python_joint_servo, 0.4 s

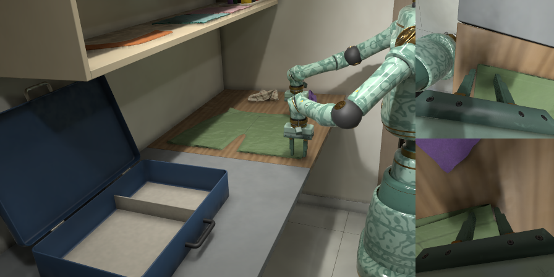R joints 61 26 -68 63 89 -97 -25, 552 -214 16, -1 0 -100, -100 2 1, 40. L joints 50 42 -67 97 87 -101 -9, 441 225 18, 0 -1 -100, 100 -1 0, 40. Torso joints 348. Base. Camera 104 1706 748, 41 -82 -39, -91 -41 -9
right.servo_j([1.069, 0.446, -1.188, 1.106, 1.559, -1.686, -0.445])
right.gripper.move(0.040)
left.servo_j([0.865, 0.730, -1.163, 1.701, 1.515, -1.759, -0.157])
left.gripper.move(0.040)
torso.move(0.348)
base.move(0.000, 0.000, 0.000)

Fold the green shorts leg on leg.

right.servo_j([1.068, 0.442, -1.188, 1.096, 1.555, -1.681, -0.452])
left.servo_j([0.860, 0.725, -1.164, 1.692, 1.505, -1.750, -0.164])
